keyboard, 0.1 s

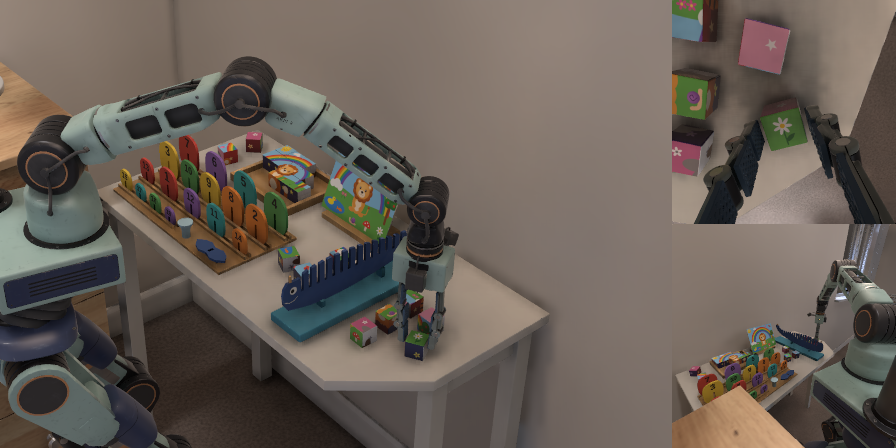R 164 1265 1553, -1 100 0, 93 1 -38, 44. Base. Camera 1312, 1 55 83, 100 -1 0

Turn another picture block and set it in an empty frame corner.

> x19
